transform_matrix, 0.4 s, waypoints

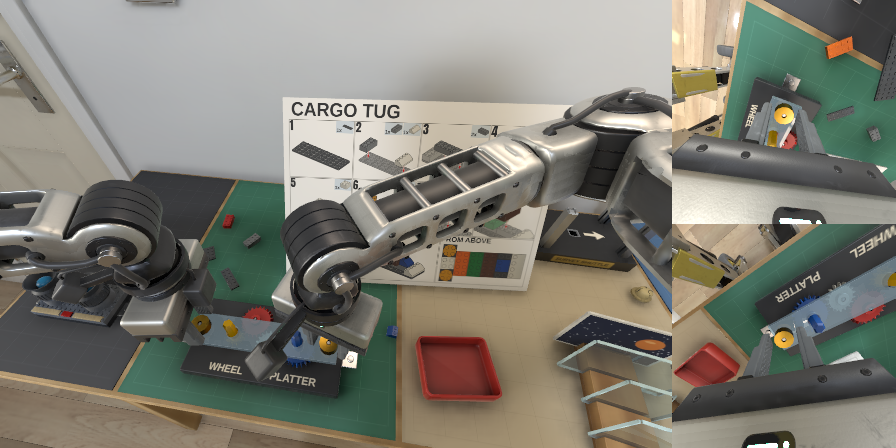R 273 -12 860, 0 0 -100, 51 86 0, 35. L 318 168 859, 0 0 -100, 100 -8 0, 34. Base. Camera 119 -8 1263, 67 -7 -74, -10 -100 0
right matrix: -0.863 0.505 0.001 0.273 0.505 0.863 0.001 -0.012 -0.001 0.001 -1.000 0.860; gripper: 0.035
left matrix: 0.082 0.997 0.004 0.318 0.997 -0.082 0.000 0.168 0.000 0.004 -1.000 0.859; gripper: 0.034
base: 0.000 0.000 0.000

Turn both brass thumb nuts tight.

right matrix: -0.872 0.489 0.001 0.273 0.489 0.872 0.001 -0.013 0.000 0.002 -1.000 0.860
left matrix: 0.064 0.998 0.004 0.318 0.998 -0.064 0.000 0.168 0.000 0.004 -1.000 0.859
